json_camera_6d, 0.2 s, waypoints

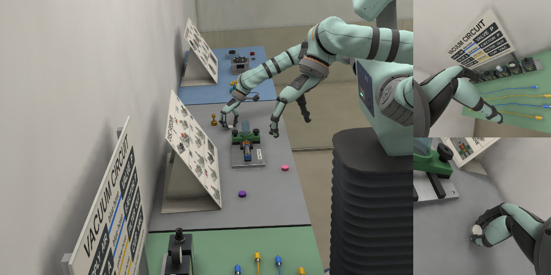R 98 -51 2191, 7 90 43, -93 22 -30, 22, tips 13 20 105, 20 54 106, 6 55 105. L 185 -28 1143, 7 90 43, 83 -29 48, 81, tips 13 10 103, 18 -89 104, 3 -90 105. Base. Camera 922, -7 -90 -43
{"right": {"position": [0.098, -0.051, 2.191], "rotation": [0.360, 0.376, -0.854, -0.930, 0.217, -0.297], "gripper": 0.022, "thumb": [0.013, 0.020, 0.105], "index": [0.020, 0.054, 0.106], "middle": [0.006, 0.055, 0.105]}, "left": {"position": [0.185, -0.028, 1.143], "rotation": [-0.556, -0.321, 0.766, 0.828, -0.292, 0.478], "gripper": 0.081, "thumb": [0.013, 0.010, 0.103], "index": [0.018, -0.089, 0.104], "middle": [0.003, -0.090, 0.105]}, "base": [0.000, 0.000, 0.000]}

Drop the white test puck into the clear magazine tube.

{"right": {"position": [0.098, -0.051, 2.191], "rotation": [0.359, 0.375, -0.855, -0.931, 0.209, -0.299], "gripper": 0.008, "thumb": [0.013, 0.023, 0.103], "index": [0.020, 0.053, 0.105], "middle": [0.006, 0.054, 0.105]}, "left": {"position": [0.185, -0.027, 1.142], "rotation": [-0.553, -0.324, 0.768, 0.830, -0.290, 0.476], "gripper": 0.081, "thumb": [0.013, 0.010, 0.103], "index": [0.018, -0.089, 0.104], "middle": [0.003, -0.090, 0.105]}, "base": [0.000, 0.000, 0.001]}
